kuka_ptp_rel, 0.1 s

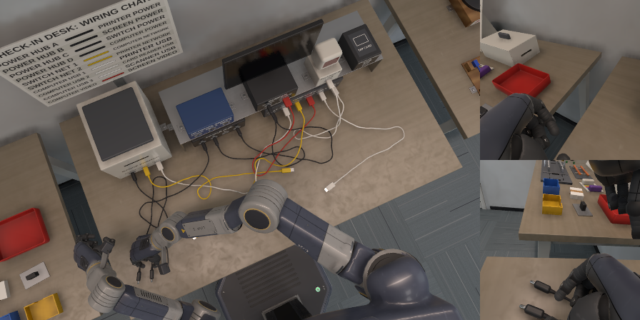R joints -37 90 -143 50 12 21 142, 329 332 801, -43 18 -88, 39 92 0, 11, tips 15 28 125, 15 65 126, 6 43 74, -10 40 66, -21 39 60. L joints 35 13 4 112 12 -81 26, 461 411 874, 37 -28 -88, -61 -79 0, 13, tips 17 -27 107, 17 -67 108, 6 -43 74, -10 -41 66, -21 -39 60. Torso joints 538. Base. Camera 302 36 1996, 17 -8 -98, -42 -91 0

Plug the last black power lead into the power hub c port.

R: PTP_REL {A1 -0.50, A2 -1.24, A3 0.08, A4 -0.42, A5 0.56, A6 -1.02, A7 -0.84}
R: GRIP(11.2)
